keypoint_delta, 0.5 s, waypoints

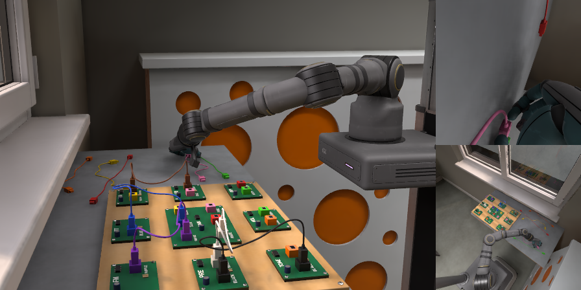R -82 331 1339, 37 58 72, -89 -1 46, 12, tips 14 22 90, 14 57 92, 5 37 62. Base. Camera 1133, 0 22 98, 100 1 0

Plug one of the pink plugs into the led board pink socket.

R501501501492501503506501497t501504500i501493500m500500501
